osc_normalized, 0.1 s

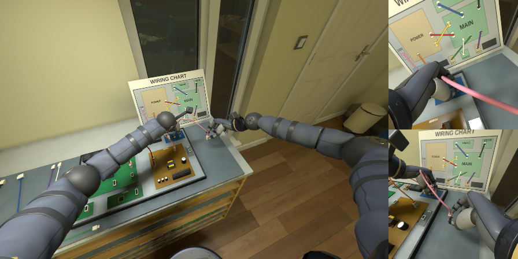R 598 -133 93, -17 62 -76, 96 27 0, 1, tips 15 36 124, 16 60 126, 6 45 66, -10 42 59, -22 40 54. L 664 12 71, 6 -29 -95, -95 -31 3, 1, tips 14 -35 124, 17 -57 125, 7 -45 63, -10 -43 56, -22 -42 51. Base. Camera 129 -9 626, 70 -8 -71, -11 -99 0

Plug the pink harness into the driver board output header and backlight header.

[0.000, 0.000, 0.000, 0.000, 0.000, 0.000, 1.00, 0.000, 0.000, 0.000, 0.000, 0.000, 0.000, 0.000, 0.000, 0.000, 0.000, 0.000, 0.000, 0.000, 0.000, 0.000, 0.000, -0.002, 0.024, 0.041, 0.046, 0.000, 1.00, -0.001, 0.013, 0.007, -0.002, -0.013, 0.007, 0.000, 0.000, 0.000, 0.000, 0.000, 0.000, 0.000, 0.000, 0.000, 0.000, 0.000, 0.000]
